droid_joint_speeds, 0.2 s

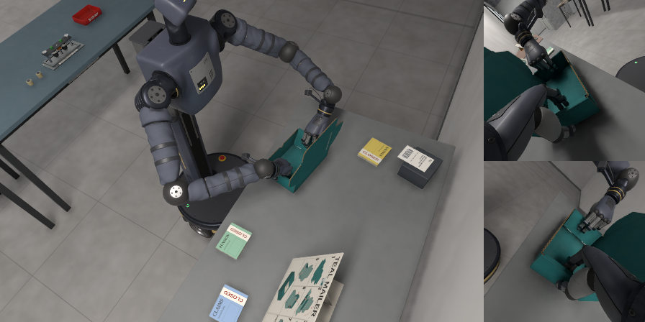R joints 48 40 -67 97 79 -55 -37, 481 -90 38, 2 0 -100, 16 99 0, 3, tips 15 32 124, 22 50 124, 6 49 123, -10 44 55, -22 42 50. L joints 48 35 -55 77 95 -74 -72, 521 132 47, -1 -7 -100, 15 99 -7, 39, tips 15 -20 125, 24 -74 125, 6 -75 126, -10 -40 66, -21 -39 60. Torso joints 749. Base. Camera 837 -760 1255, -36 45 -82, 86 51 -10

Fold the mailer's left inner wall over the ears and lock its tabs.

[0.00, 0.00, 0.00, 0.00, 0.01, 0.00, -0.01, 1.00, 0.000, 0.000, 0.000, 0.000, 0.000, 0.000, 0.000, 0.000, 0.000, 0.000, 0.000, 0.000, 0.000, 0.000, 0.000, 0.14, -0.04, -0.17, 0.17, -0.31, -0.02, 0.36, 0.55, 0.000, 0.007, 0.000, 0.000, -0.017, 0.001, -0.001, -0.012, -0.005, 0.000, 0.000, 0.000, 0.000, 0.000, 0.000, -0.001, 0.000, 0.000, 0.00]
